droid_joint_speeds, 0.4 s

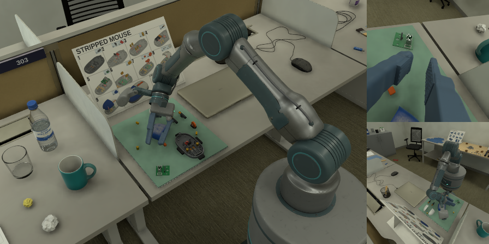R joints -9 53 88 46 80 23, 512 250 63, -53 64 -56, 69 70 14, 26. Torso joints 84. Base. Camera -283 645 981, 60 -41 -69, -58 -81 -3

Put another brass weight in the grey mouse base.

[-0.04, 0.11, -0.08, 0.45, -0.20, 0.23, 0.71, 0.000, 0.000, 0.000, 0.000]
